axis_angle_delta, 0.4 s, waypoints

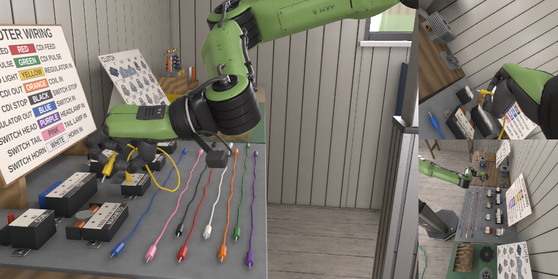R 332 -652 149, -23 -61 -76, 38 -77 50, 1, tips 18 34 106, 18 56 109, 6 45 63, -10 43 56. Base. Camera 862 -370 358, -94 -21 -28, -22 98 0

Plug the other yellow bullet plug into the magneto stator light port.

position: 0.1 0.0 -5.3; rotation: -0.90 0.16 -0.40 0.7; gripper: 0.1; thumb: 0.0 0.5 -0.2; index: 0.1 -0.6 -0.3; middle: 0.0 0.0 0.0; ring: 0.0 0.0 0.0
base: 0.0 0.0 0.0
